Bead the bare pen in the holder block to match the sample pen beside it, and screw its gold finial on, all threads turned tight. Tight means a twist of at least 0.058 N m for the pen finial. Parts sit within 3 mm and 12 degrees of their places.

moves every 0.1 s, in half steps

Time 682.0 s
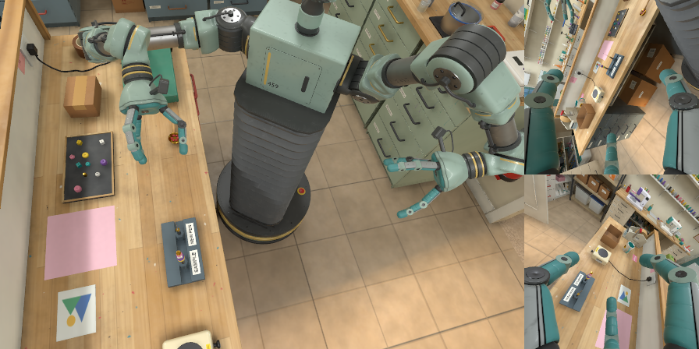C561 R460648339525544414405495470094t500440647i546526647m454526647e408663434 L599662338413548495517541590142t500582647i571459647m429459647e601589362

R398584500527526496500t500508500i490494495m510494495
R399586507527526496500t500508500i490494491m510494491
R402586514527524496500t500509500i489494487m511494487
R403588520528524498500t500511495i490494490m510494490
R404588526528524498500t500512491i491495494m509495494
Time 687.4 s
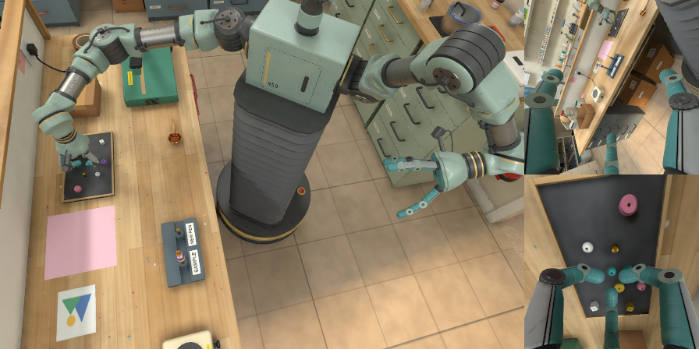C561 R379748386500600500408500539023t500480632i517510632m483510632e406679451 L599662338413548495517541590142t500582647i571459647m429459647e601589362

R505530497
R504536498
R503532501
R501526502
hold
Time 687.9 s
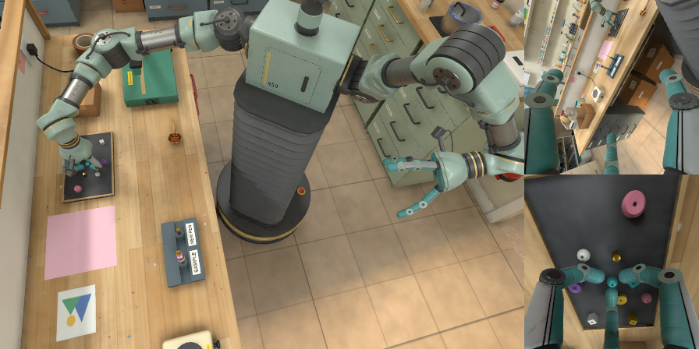C561 R379755386500600500408500539023t500480632i517510632m483510632e407681450 L599662338413548495517541590142t500582647i571459647m429459647e601589362

hold
R503500501
Rt500504500i497498500m503498500
Rt500505500i496497500m504497500
Rt500505500i496497500
Rt500504500i496497500m504498500
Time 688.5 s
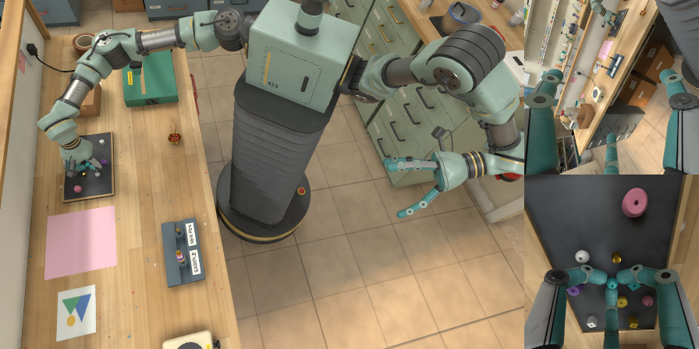C561 R379755386500600500408500539015t500485632i514508633m486508633e407682449 L599662338413548495517541590142t500582647i571459647m429459647e601589362

Rt500503500i496498500m504498500
Rt500504500i495498500m505498500
Rt500500499i498499498m502499498
Rt500502498i495497496m505498496
Rt500502497i494497495m505497495
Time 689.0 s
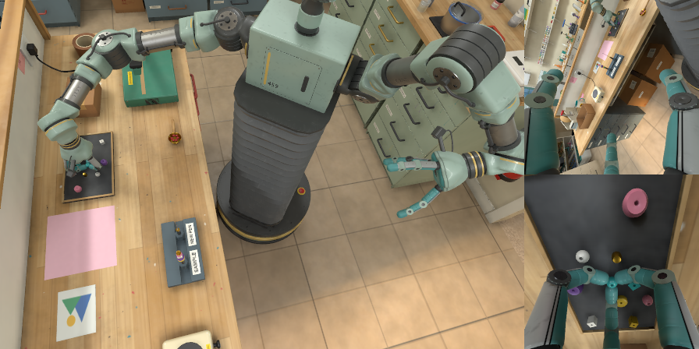C561 R379755386500600500408500539011t500486632i512506633m488507633e407682449 L599662338413548495517541590142t500582647i571459647m429459647e601589362

Ri495497496
Rm504498497
Ri495498497
hold
hold
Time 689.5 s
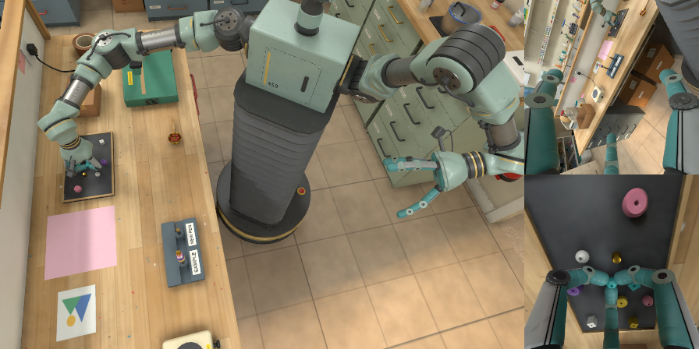C561 R379755386500600500408500539010t500487631i512506632m488506632e407682449 L599662338413548495517541590142t500582647i571459647m429459647e601589362

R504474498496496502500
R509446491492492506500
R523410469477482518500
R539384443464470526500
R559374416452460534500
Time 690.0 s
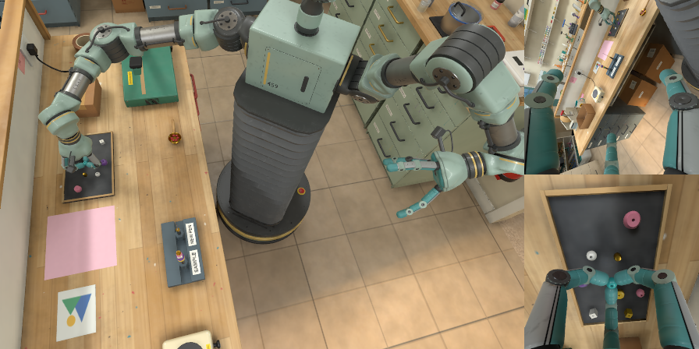C561 R381746382494599492405497532010t500487631i512506632m488506632e406678454 L599662338413549495517541590142t500582647i571459647m429459647e601589362

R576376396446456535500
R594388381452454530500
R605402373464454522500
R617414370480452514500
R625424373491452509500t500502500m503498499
